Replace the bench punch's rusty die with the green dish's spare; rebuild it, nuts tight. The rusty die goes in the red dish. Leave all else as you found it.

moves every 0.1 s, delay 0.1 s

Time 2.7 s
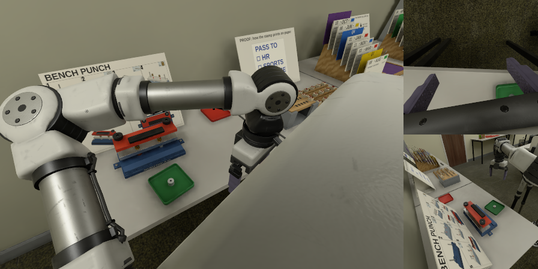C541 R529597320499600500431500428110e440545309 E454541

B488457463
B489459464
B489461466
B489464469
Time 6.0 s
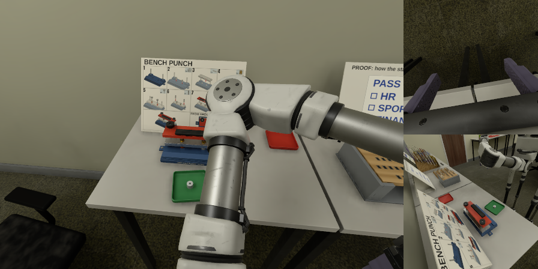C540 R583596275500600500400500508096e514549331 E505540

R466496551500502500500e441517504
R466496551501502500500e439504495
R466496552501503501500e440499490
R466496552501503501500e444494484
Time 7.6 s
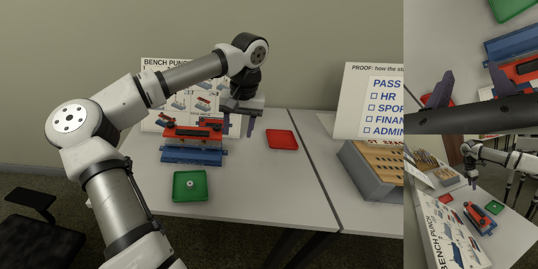C540 R525590361501600499403501523056e450552314 E505540

R473498543
R481498531
R488499520501501500500
R495499509
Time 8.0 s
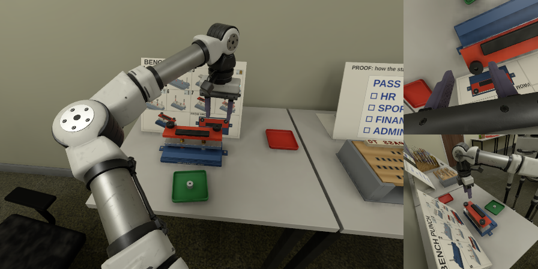C540 R513589378500600499403500525056e452553316 E505540

R499500503
hold
hold
hold
R501500500
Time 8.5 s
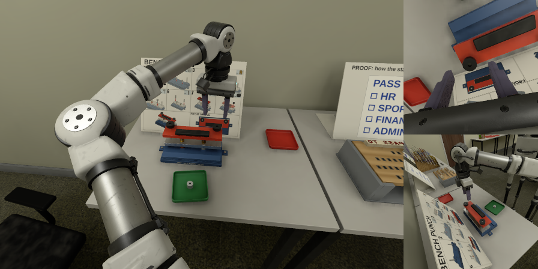C540 R511588380500600500403500526056e452554317 E505540

R502500500
hold
hold
hold
R503510504500503500488
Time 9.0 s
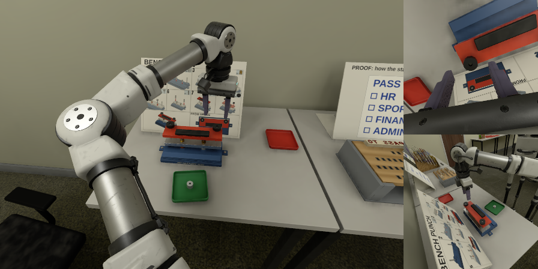C540 R512588380500600500403500526056e453553317 E505540

R505521507500506500500
R505530508500508500500
R503531506500507500500
R502525503500505500500
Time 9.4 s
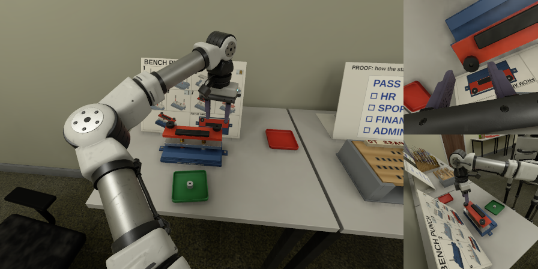C540 R513596382500600500405500533046e453558319 E505540

R501515501
R500507500
hold
hold
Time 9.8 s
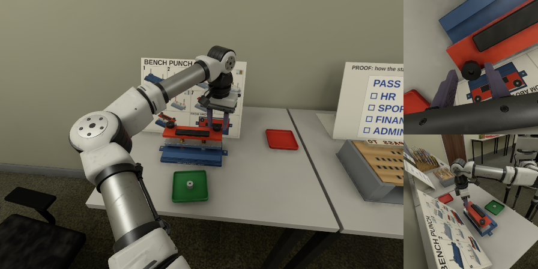C540 R514603383500600500407500537044e453561319 E505540

R500500500500500500473
hold
hold
hold
hold
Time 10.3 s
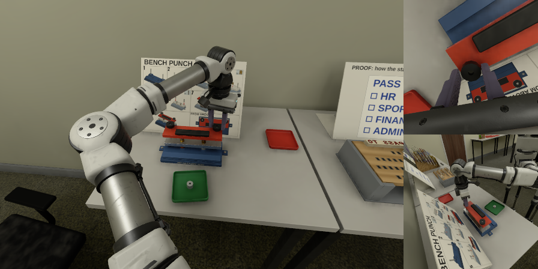C540 R514604383500600500407500537030e453561319 E505540

hold
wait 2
R500499500500475500500
R500499500500450500500
R500499500500439500500
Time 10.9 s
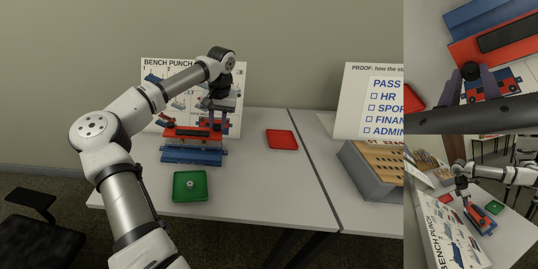C540 R514604383500600500401500514029e453561319 E505540

R500499500500439499500
R500499500500439499500
R500499500500439499500
R500499500500439500500
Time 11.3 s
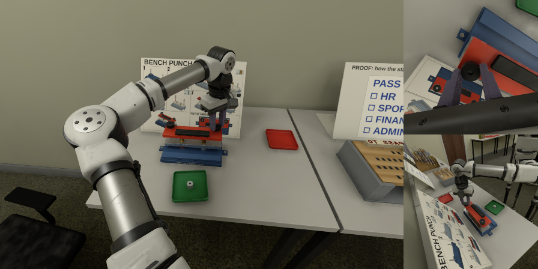C540 R514604383500600500427500431029e453557318 E505540

R500499500500439500500
R500499500500439500500
R500499500500439499500
R500499500500439499500
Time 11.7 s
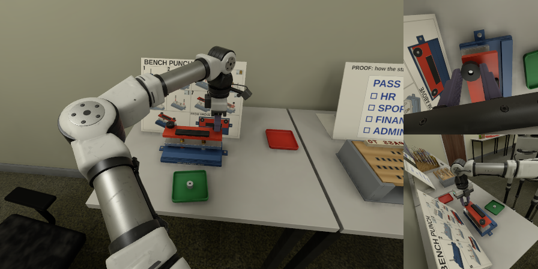C540 R513604383500600500508500400029e453553317 E505540

R500499500499439500500e502492498
R500499500499439500500e502498500
R500499500499438499500
R500499500500438499500e500500500
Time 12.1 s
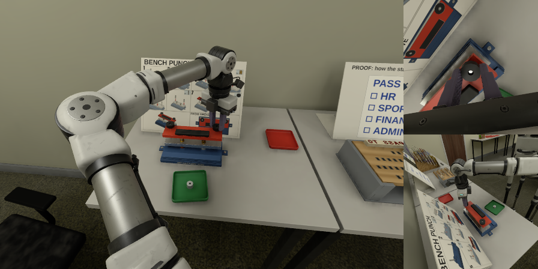C540 R513603383499600500583501444029e454549316 E505540

R500499500500439499500e499502501
R500499500500439499500
R500499500500439500500e500502501
R500499500500439500500
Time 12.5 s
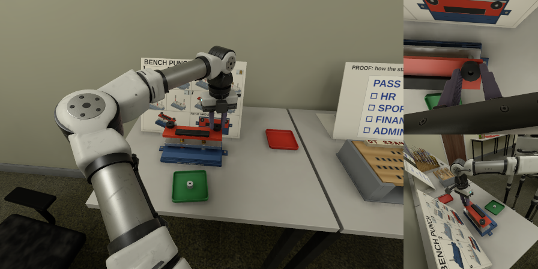C540 R513603383499600500596501530029e454548316 E505540

R500499500500439499500e500498499
R500499500500439500500e499502500
R500499500500439500500
R500499500500439500500
